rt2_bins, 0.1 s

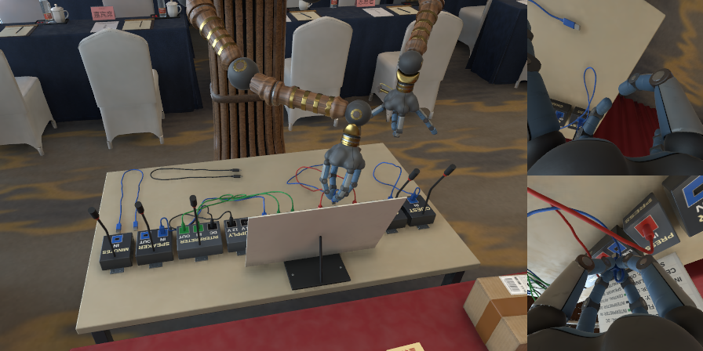R 793 156 106, 25 -25 -93, 97 3 25, 6, tips 0 -13 179, 15 1 179, 0 13 178, -14 -1 178. L 530 485 161, 0 0 -100, -94 34 0, 24, tips 0 22 163, 146 0 157, 0 -22 163, -146 0 158. Base. Camera 1774 -275 965, -79 15 -60, 19 98 0

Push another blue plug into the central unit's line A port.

0 129 128 126 128 128 128 255 128 128 128 128 128 128 128 128 128 128 128 128 128 128 128 128 128 128 223 128 128 128 128 128 128 128 128 128 128 128 128 128 128 128
